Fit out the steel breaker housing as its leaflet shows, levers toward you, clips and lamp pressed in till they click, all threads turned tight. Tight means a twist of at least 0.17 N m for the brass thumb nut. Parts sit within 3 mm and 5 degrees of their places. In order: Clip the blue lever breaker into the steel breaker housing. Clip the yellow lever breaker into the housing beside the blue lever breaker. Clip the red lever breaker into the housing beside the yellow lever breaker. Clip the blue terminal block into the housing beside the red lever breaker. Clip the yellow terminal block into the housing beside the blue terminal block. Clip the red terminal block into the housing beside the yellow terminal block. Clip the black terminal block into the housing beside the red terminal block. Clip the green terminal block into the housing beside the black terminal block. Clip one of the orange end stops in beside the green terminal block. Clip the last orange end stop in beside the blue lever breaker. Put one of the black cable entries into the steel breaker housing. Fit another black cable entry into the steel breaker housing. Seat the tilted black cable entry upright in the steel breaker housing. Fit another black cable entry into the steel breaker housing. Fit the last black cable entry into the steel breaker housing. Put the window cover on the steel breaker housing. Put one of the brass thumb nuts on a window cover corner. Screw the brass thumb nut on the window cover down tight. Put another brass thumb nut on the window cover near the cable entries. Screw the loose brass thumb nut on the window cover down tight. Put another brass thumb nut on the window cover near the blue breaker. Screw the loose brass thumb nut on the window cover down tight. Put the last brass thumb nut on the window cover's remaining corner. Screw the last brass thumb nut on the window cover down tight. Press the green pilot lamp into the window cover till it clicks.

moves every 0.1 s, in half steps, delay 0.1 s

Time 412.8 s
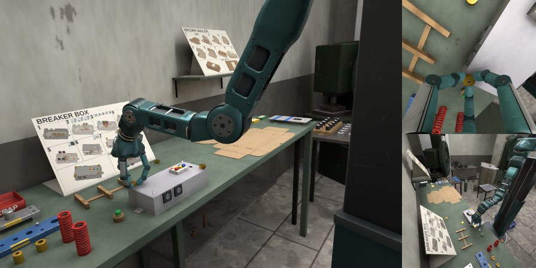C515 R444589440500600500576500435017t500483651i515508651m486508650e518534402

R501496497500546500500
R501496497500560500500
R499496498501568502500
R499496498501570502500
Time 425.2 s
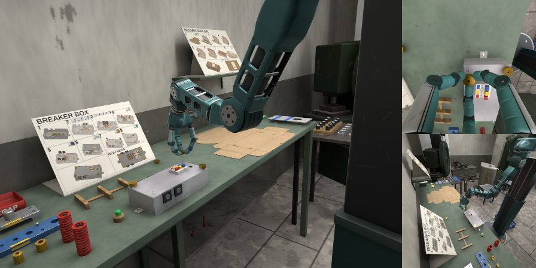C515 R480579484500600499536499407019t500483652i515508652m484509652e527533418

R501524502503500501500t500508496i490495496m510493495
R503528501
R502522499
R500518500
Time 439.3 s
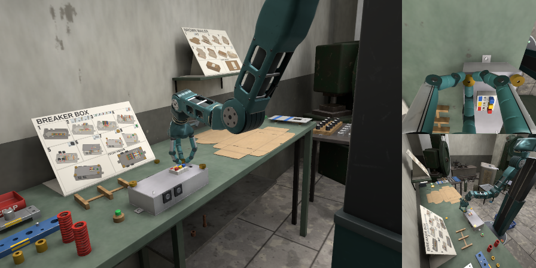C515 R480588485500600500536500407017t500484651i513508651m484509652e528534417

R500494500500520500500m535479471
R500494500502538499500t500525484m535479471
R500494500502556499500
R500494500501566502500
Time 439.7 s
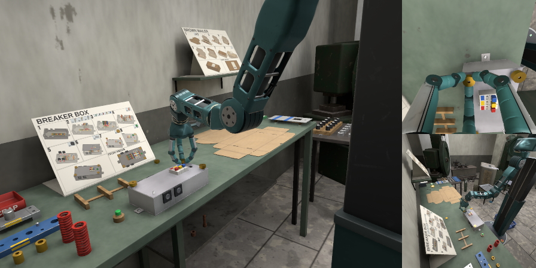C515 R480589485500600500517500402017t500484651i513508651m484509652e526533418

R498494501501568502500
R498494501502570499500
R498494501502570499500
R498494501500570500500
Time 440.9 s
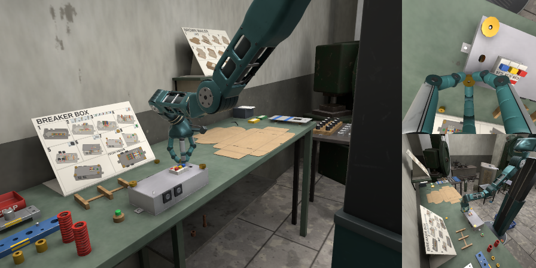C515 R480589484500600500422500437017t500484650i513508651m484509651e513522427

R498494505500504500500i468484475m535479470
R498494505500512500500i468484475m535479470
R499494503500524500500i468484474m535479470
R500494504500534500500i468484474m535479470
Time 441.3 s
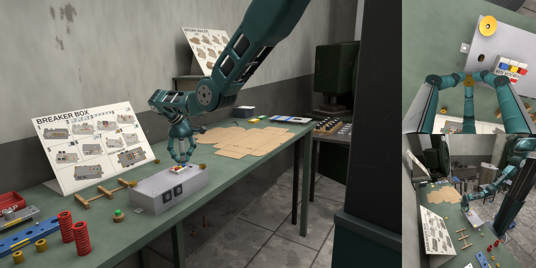C515 R480589484500600500417500444017t500484650i513508651m484509651e511520428

R500494504500536500500t499524485i468484475m535479470
R500492504500530500500t499524485i468484475m535479470
R500492504501520502500i468484474m535479470
R500494504501510502500t499524485i468484475m535479470
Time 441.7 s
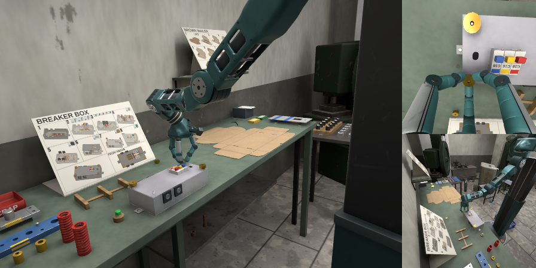C515 R480589484500600500407500463017t500484650i513508651m484509651e509516432

Rt499525485i468484475m535479470
Rt499524485i468484475m535479470
Rt499524485i468484475m535479470
R500492504500508500500t499524485i468484475m535479470
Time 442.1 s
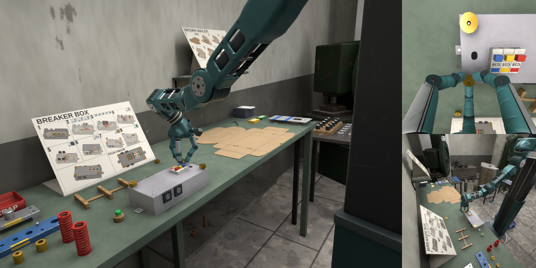C515 R480589484500600500407500464017t500484650i513508651m484509651e509515432

R500492504500522500500t499524485i468484475m535479470
R500494504500532500500t499524485i468484475m535479470
R500494504500536500500t499524485i468484475m535479470
R500492504500528500500t499524485i468484475m535479470
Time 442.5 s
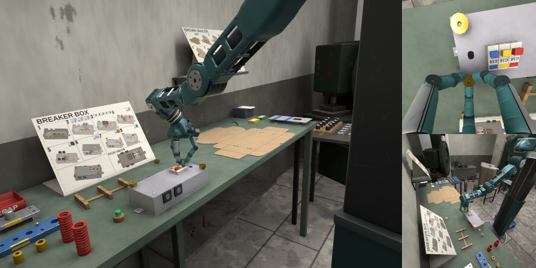C515 R480589484501600500401500483017t500484650i513508651m484509651e506509436

Rt499524485i468484475m535479470
Rt499524485i468484475m535478470
R501492506501502502500t499524485i468484475m535478470
Rt499524485i468485475m535478469
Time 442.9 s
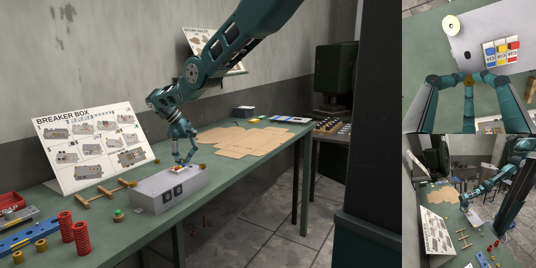C515 R480589484501600500401500489017t500484650i513508651m484509651e505507437

Rt499524485i468485475m535478469
Rt499524485i468485475m535478469
R501500502t499524485i468485475m535478469
Rt499524485i468485475m535478469
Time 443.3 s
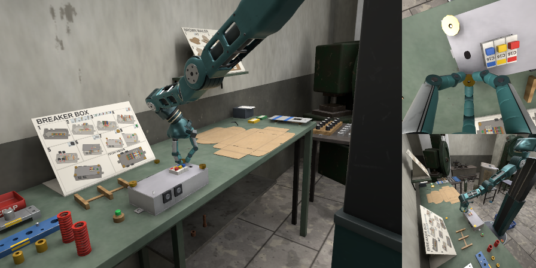C515 R480589484500600500401500489017t500484650i513508651m484509651e505507437

Rt499524485i468485475m535478469
Rt499524485i468485475m535478469
R500500500t499524485i468485475m535478469
Rt499524485i468485475m535478469
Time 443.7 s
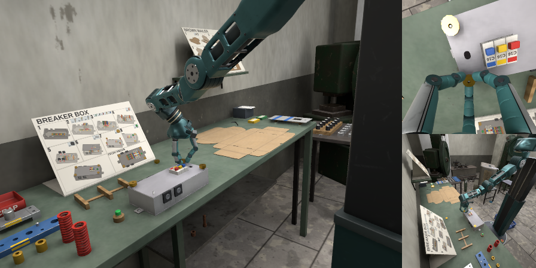C515 R480589484500600501401500490017t500484650i513508651m484509651e505507437

Rt499524485i468485476m535478469
R501500502t499524485i468485476m535478469
Rt499521488i472487480m531481475
Rt500509496i487494494m515491492
Rt500499500i500500501m500500501
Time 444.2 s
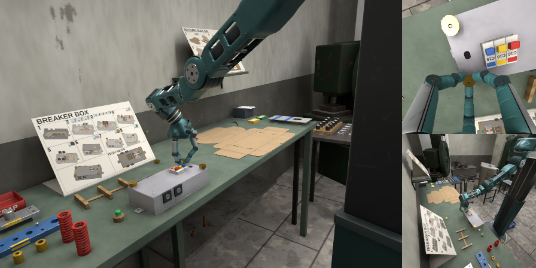C515 R480589484500600501401500490017t500484651i513508651m484509651e505507437

Ri501500500m499500500
Rt500499499i501501499m499501499
Rt500499499i501501499m499501499
Rt500498499i501501499m498501499
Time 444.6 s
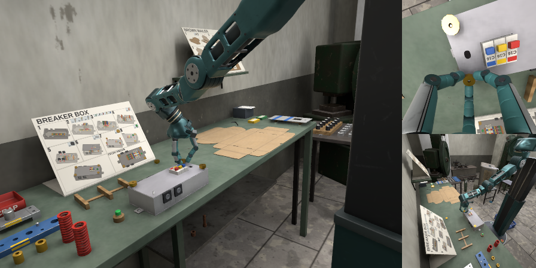C515 R480588484500600501401500490022t500481651i516510652m483510652e505507437

Rt500498500m498501500
hold
Rt500500501
R501500497500498500500t500501500
R500498500500482500500t500501500
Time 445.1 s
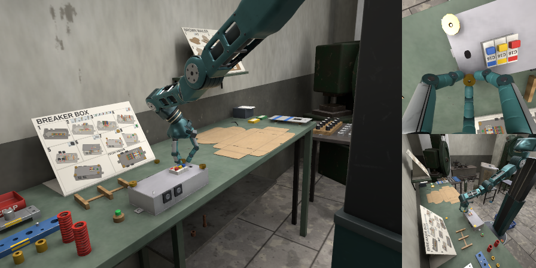C515 R480589484500600500401500489025t500479651i517510651m481511651e505508437

R500494504499462498500t500499500i502501500
R500494504500434500500t500497501i503502501m499501501
R501498502500412500500
R503500496500400500500
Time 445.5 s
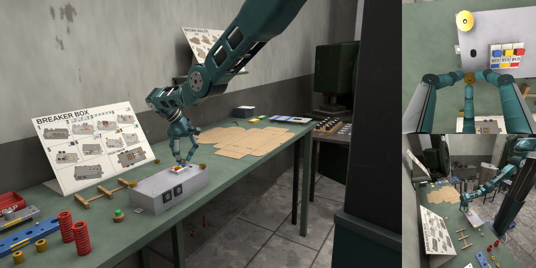C515 R480588485500600500410500456028t500478651i520511652m480511652e511519429

R501500497500396500500
R502500499500396500500t500499500m499500500
R501500502500396500500i501501500
R500500500500396500500
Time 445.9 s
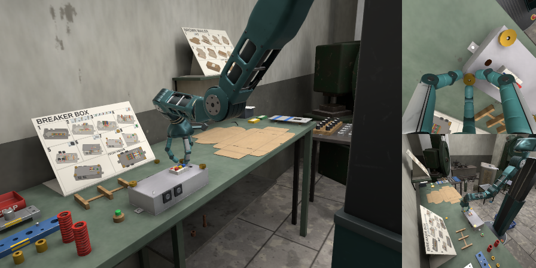C515 R480588485500600500464500407030t500477652i520512652m480512652e521530420

R502502499500398500500t500499501
R503500501501414502500i501500501
R501500502501434502500t500500501i500500501m501500501
R501500502500462500500t500506500i495497500m506497500
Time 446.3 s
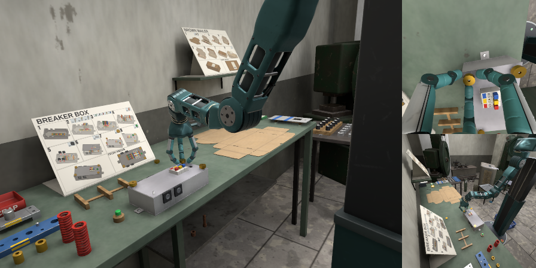C515 R480588485500600500530500405032t500476653i521512652m479512652e528534417

R500500500500484500500t500512500i489494500m510494500
R500500500t500507498i492495497m508496497
Rt500513492i482490489m519489488
Rt500518487i475486481m527485480
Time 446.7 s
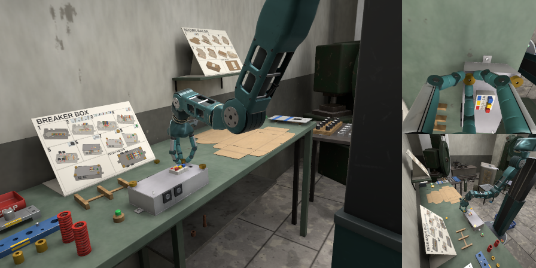C515 R480588485500600500542500409020t500482653i516509653m483510653e528534417

Rt500518489i477487483m525485482
Rt500519489i476486483m526485481
Rt500521488i473485480m529483479
Rt500524485i470483476m532482475
Rt500525484i469482474m533481473
hold
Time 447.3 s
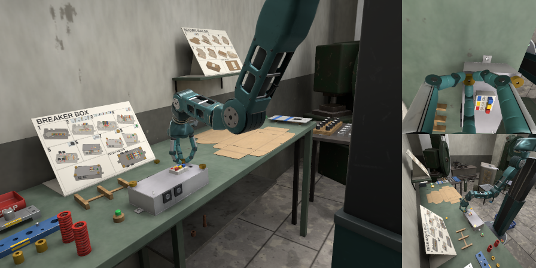C515 R480588485500600500541500409017t500484650i514508651m485509651e528534417

Ri469482475
R501496502502508499500
R501496502502520499500
R503496501500536500500
R503496501500554500500
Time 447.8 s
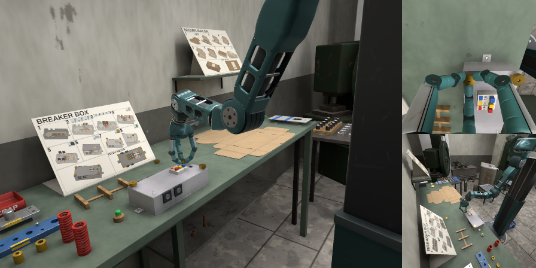C515 R480588485500600500528500404017t500484650i514508651m485509651e527534417

R503496501500566500500t500523487i471483477m531482476
R501496502502568499500t500517491i477486484m525485483
R501496502502570499500t500516492i478487485m523486484
R501496502500570500500m523486484
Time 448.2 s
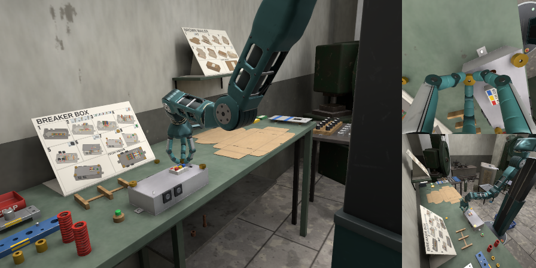C515 R480588485500600500480500402018t500484650i515509651m484509651e522531419

R501496502500570500500t500519489i474485481m527484480
R501496502500568500500t500522487i471483478m530482477
R501496502500562500500t500524485i468481474m532480473
R501496502499550498500m532481473
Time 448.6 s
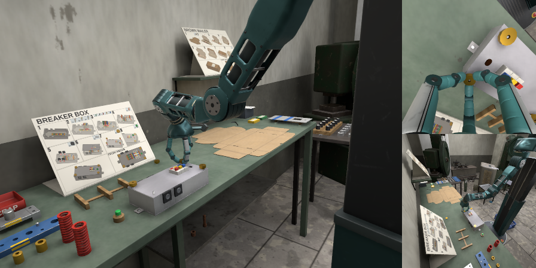C515 R480588485500600500437500422017t500484650i515509651m485509651e516525424

R501496502499534498500m532481473
R501496502500516500500m532481474
hold
hold
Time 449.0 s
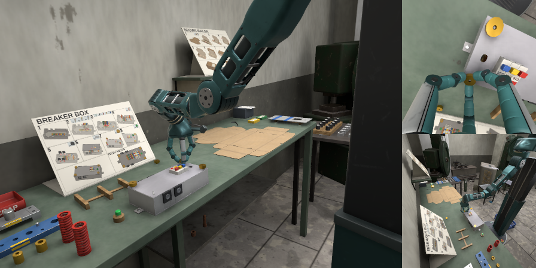C515 R480588485500600500426500433017t500485650i515509651m485509651e513522426

R500496500500508500500
R500496500500518500500
R501496502500530500500
R501496502500536500500
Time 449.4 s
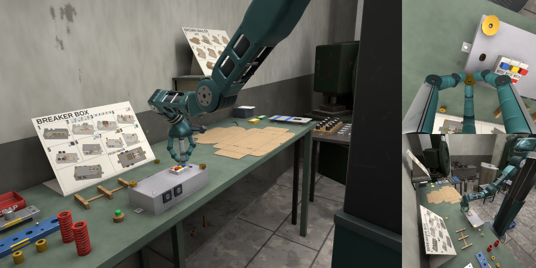C515 R480588485501600500418501443017t500485650i515509651m485509651e511520428

R500496500500534500500
R500496500500526500500i467481473
R501496502501514502500
hold
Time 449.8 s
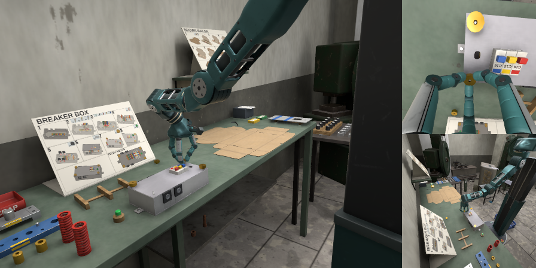C515 R480588485500600500409501459017t500485650i515509651m485508651e509516431

hold
R500496500500510500500
R500496500500520500500
R500496500500530500500
